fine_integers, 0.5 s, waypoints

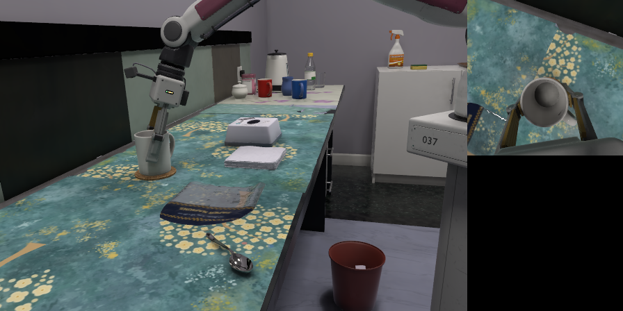R 643 -424 60, 33 -6 -94, -17 -99 0, 76. Camera 868 456 300, -43 -85 -28, -88 46 -4
64277,-42378,5959,30560,-2626,5343,7638

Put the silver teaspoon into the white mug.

64087,-42290,6389,30589,-2617,5353,10864
